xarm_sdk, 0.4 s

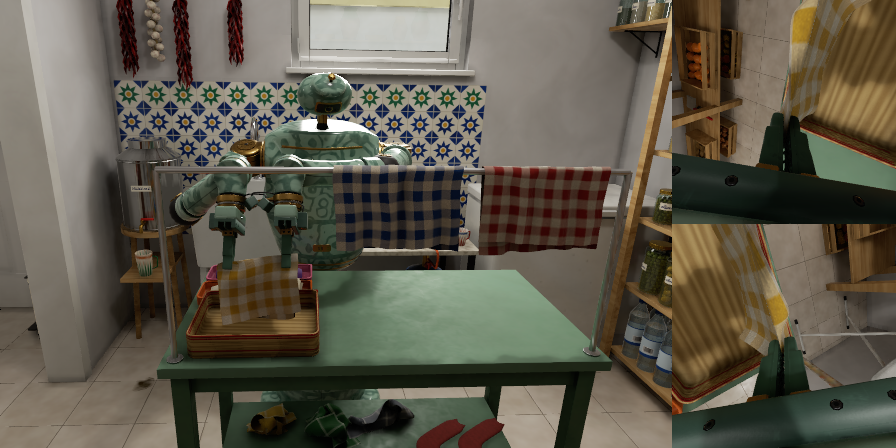R 630 -217 194, 47 -2 -88, 88 -4 47, 4. L 632 -88 198, 48 -1 -88, -88 4 -48, 4. Base. Camera 1602 -26 596, -95 5 -30, 4 100 2
right.set_servo_cartesian([629.9, -216.7, 194.5, 152.0, 0.1, 87.3])
right.set_gripper_position(28)
left.set_servo_cartesian([632.4, -87.6, 198.3, -151.6, 0.5, -92.6])
left.set_gripper_position(30)
base.move(0.0, 0.0, 0.0)

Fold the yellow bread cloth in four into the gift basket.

right.set_servo_cartesian([635.7, -224.1, 193.0, 150.5, 0.7, 89.5])
left.set_servo_cartesian([635.9, -87.5, 197.0, -150.2, 0.4, -89.5])
left.set_gripper_position(32)
base.move(-0.1, -0.1, 0.0)
